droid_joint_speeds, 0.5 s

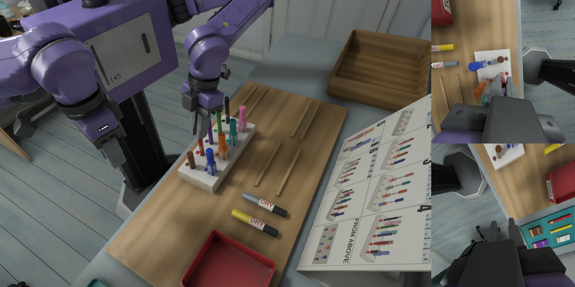R joints 146 61 56 125 -25 -110 5, 384 -226 227, 0 0 -100, 100 -6 0, 25. L joints 107 29 81 112 -49 -82 10, 403 -19 140, -2 -26 -97, -100 7 0, 12. Torso joints 658. Base. Camera 773 -312 610, -49 46 -74, 74 67 -7

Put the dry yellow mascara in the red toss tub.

[-0.07, -0.09, -0.01, -0.06, -0.07, 0.11, 0.06, 0.68, 0.03, 0.02, 0.02, 0.00, 0.05, -0.03, -0.01, 0.74, 0.000, 0.000, 0.000, 0.000]
